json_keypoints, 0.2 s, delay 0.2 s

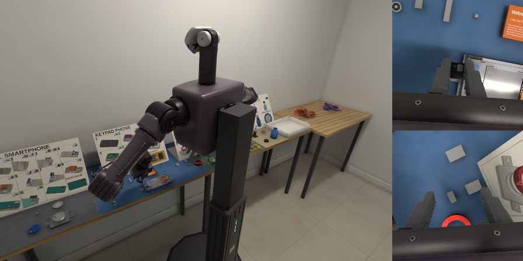R 332 -193 875, 24 34 -91, 83 -56 0, 63. L 369 170 864, 39 -5 -92, -14 -99 -1, 18. Base. Camera -496 679 1667, 59 -67 -45, -74 -67 2
{"right": {"points": [303.2, -234.4, 983.9, 297.6, -169.7, 874.9, 365.9, -216.3, 875.0]}, "left": {"points": [322.1, 176.3, 974.1, 366.3, 151.6, 863.6, 371.6, 189.4, 863.9]}, "base": [0.0, 0.0, 0.000]}

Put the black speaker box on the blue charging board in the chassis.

{"right": {"points": [303.2, -234.4, 983.8, 297.7, -169.8, 874.8, 365.9, -216.4, 875.0]}, "left": {"points": [318.2, 150.3, 955.3, 359.6, 122.5, 844.8, 368.0, 157.0, 845.0]}}
